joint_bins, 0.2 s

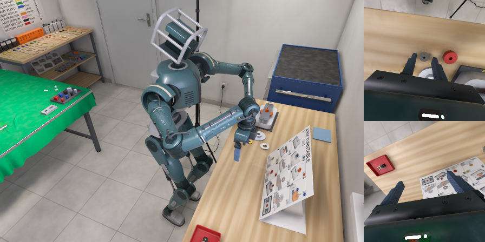R joints 90 44 -64 90 90 -116 46, 487 -252 316, 0 0 -100, 0 100 0, 110. L joints 69 49 -94 115 69 -79 69, 377 183 34, 0 0 -100, -1 100 0, 39. Torso joints 413. Base. Camera 669 -992 1037, -42 67 -61, 86 51 -3

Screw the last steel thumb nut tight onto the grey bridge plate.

128 128 128 128 128 128 128 255 123 126 126 123 123 133 127 89 128 128 128 128
